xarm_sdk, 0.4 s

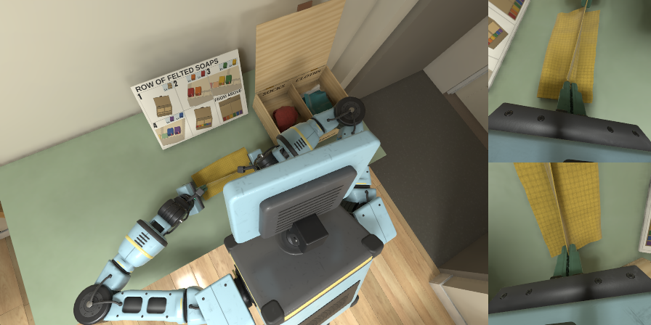R 425 -88 863, 32 -1 -95, 95 0 32, 2. L 429 139 861, 27 -64 -72, -94 0 -35, 2. Base. Camera 222 185 1868, 21 -23 -95, -49 -87 10
right.set_servo_cartesian([425.3, -87.9, 863.0, 161.2, 0.3, 89.6])
right.set_gripper_position(15)
left.set_servo_cartesian([429.4, 139.4, 861.3, -154.1, -36.9, -106.5])
left.set_gripper_position(15)
base.move(0.0, 0.0, 0.0)

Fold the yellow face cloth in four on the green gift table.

right.set_servo_cartesian([414.4, -88.6, 851.1, 158.6, 0.6, 89.6])
right.set_gripper_position(27)
left.set_servo_cartesian([414.0, 140.4, 850.8, -151.4, -35.6, -108.1])
left.set_gripper_position(27)
